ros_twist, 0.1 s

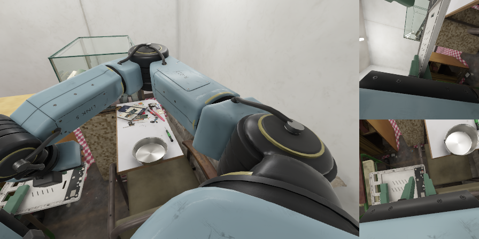R 417 -186 915, 38 -38 -85, -69 -72 1, 24. L 501 -103 869, 67 -75 -1, 0 0 -100, 5. Camera 59 -79 1237, 36 -74 -57, -90 -44 0

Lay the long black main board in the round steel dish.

right_twist: {linear: {x: 0.002, y: 0.006, z: 0.006}, angular: {x: -0.02, y: 0.20, z: 0.70}}
right_gripper: {position: 0.024}
left_twist: {linear: {x: 0.000, y: 0.000, z: 0.000}, angular: {x: 0.00, y: 0.00, z: 0.00}}
left_gripper: {position: 0.000}
